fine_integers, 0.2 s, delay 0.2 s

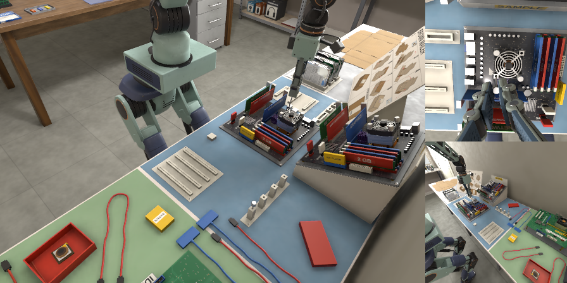R 456 134 150, 1 0 -100, 30 -95 0, 10. Base. Camera 771 -612 630, -47 55 -69, 73 68 5
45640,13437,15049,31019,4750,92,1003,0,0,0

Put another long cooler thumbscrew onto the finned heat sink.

45677,13438,14109,31018,4757,105,13,0,17,0
